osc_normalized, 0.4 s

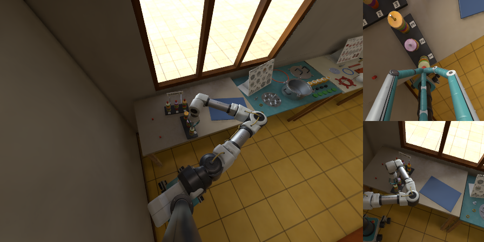R 358 -370 165, 0 0 -100, -98 -22 0, 0, tips 0 -6 199, 5 3 198, -4 3 198. Base. Camera 29 -43 1096, 40 -26 -88, -55 -83 0

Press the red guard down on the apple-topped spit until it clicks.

[0.008, -0.003, 0.028, 0.000, 0.000, 0.000, 0.67, 0.000, -0.075, 0.003, 0.079, 0.047, 0.011, -0.093, 0.054, 0.009, 0.000, 0.000, 0.000]
